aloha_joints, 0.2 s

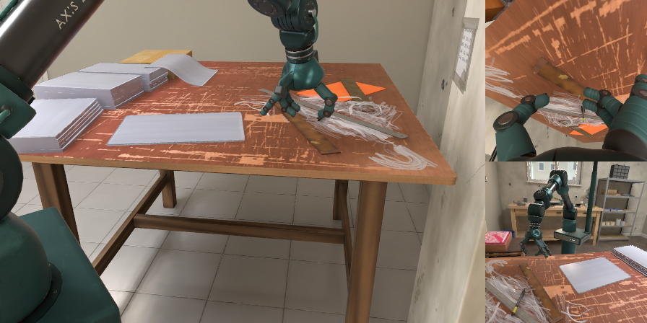R joints -13 44 84 -1 34 -96, 728 168 86, 30 9 -95, -33 94 -2, 53, tips 0 -36 132, 35 103 129, 12 35 134, -12 35 134, -35 103 129. Camera 50 -522 391, 52 75 -41, 81 -58 -2
[-0.225, 0.762, 1.464, -0.020, 0.600, -1.675, 0.42, 0.000, -0.036, 0.132, 0.035, 0.103, 0.129, 0.012, 0.035, 0.134, -0.012, 0.035, 0.134, -0.035, 0.103, 0.129]

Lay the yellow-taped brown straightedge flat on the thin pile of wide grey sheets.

[-0.218, 0.861, 1.297, -0.015, 0.768, -1.992, 0.42, 0.000, -0.037, 0.132, 0.035, 0.103, 0.128, 0.012, 0.035, 0.134, -0.012, 0.035, 0.134, -0.035, 0.103, 0.128]
